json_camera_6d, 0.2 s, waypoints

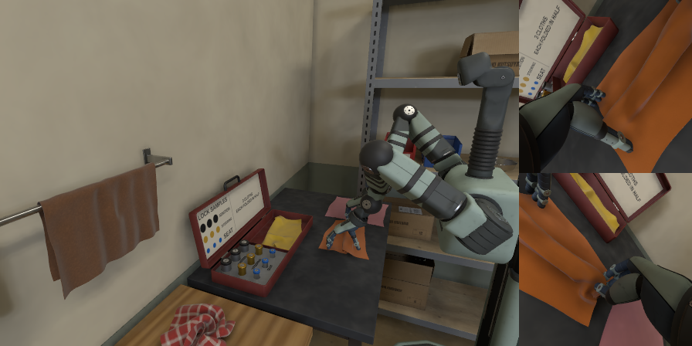R 387 197 1268, 0 95 31, -91 -12 40, 0, tips 17 38 101, 17 51 105, 4 36 104, -11 38 102. L 309 267 1115, 11 96 25, 90 1 -44, 81, tips 13 10 103, 18 -89 104, 3 -91 105, -11 -90 102. Base. Camera 616, -2 -95 -30
{"right": {"position": [0.387, 0.197, 1.268], "rotation": [-0.420, 0.279, -0.864, -0.908, -0.125, 0.401], "gripper": 0.000, "thumb": [0.017, 0.038, 0.101], "index": [0.017, 0.051, 0.105], "middle": [0.004, 0.036, 0.104], "ring": [-0.011, 0.038, 0.102]}, "left": {"position": [0.309, 0.267, 1.115], "rotation": [0.424, -0.271, 0.864, 0.899, 0.012, -0.438], "gripper": 0.081, "thumb": [0.013, 0.010, 0.103], "index": [0.018, -0.089, 0.104], "middle": [0.003, -0.091, 0.105], "ring": [-0.011, -0.090, 0.102]}, "base": [0.000, 0.000, 0.000]}

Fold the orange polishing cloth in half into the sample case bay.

{"right": {"position": [0.387, 0.197, 1.268], "rotation": [-0.420, 0.279, -0.864, -0.908, -0.124, 0.401], "gripper": 0.000, "thumb": [0.016, 0.055, 0.092], "index": [0.017, 0.039, 0.100], "middle": [0.004, 0.030, 0.101], "ring": [-0.011, 0.038, 0.102]}, "left": {"position": [0.306, 0.267, 1.117], "rotation": [0.425, -0.274, 0.863, 0.892, -0.037, -0.451], "gripper": 0.081, "thumb": [0.013, 0.011, 0.103], "index": [0.018, -0.089, 0.104], "middle": [0.003, -0.088, 0.105], "ring": [-0.011, -0.090, 0.102]}, "base": [0.000, 0.000, 0.000]}
